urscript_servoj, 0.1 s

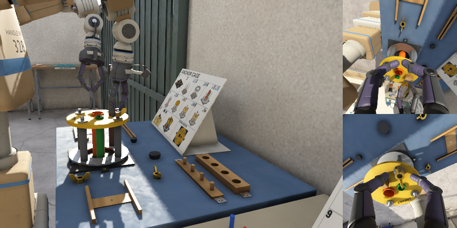R joints 109 0 -108 90 -69 24 -54, 350 -52 171, -11 4 -99, -57 -82 2, 48, tips 0 -33 146, 0 32 146. L joints 117 35 -110 124 -56 21 14, 301 146 209, -11 -30 -95, 97 16 -16, 3, tips 0 11 143, 0 -8 142. Torso joints 547. Base. Camera 163 -864 367, 40 88 -24, 91 -41 3
servoj([1.9040, 0.0060, -1.8911, 1.5782, -1.2009, 0.4209, -0.9464]) # right
rq_move(158) # right
set_thumb([0.000, -0.033, 0.146]) # right
set_index([0.000, 0.032, 0.146]) # right
servoj([2.0382, 0.6068, -1.9236, 2.1657, -0.9742, 0.3691, 0.2412]) # left
rq_move(249) # left
set_thumb([0.000, 0.011, 0.143]) # left
set_index([0.000, -0.008, 0.142]) # left
set_torso([0.547])
set_base([0.000, 0.000, 0.0000])

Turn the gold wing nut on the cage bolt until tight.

servoj([1.9253, 0.0004, -1.8725, 1.6434, -1.2150, 0.3562, -0.5874]) # right
rq_move(157) # right
servoj([1.9203, 0.5010, -1.8972, 2.0418, -0.8722, 0.3875, 0.1358]) # left
rq_move(255) # left
set_thumb([0.000, 0.010, 0.143]) # left
set_index([0.000, -0.007, 0.141]) # left
set_base([0.000, 0.000, -0.0001])
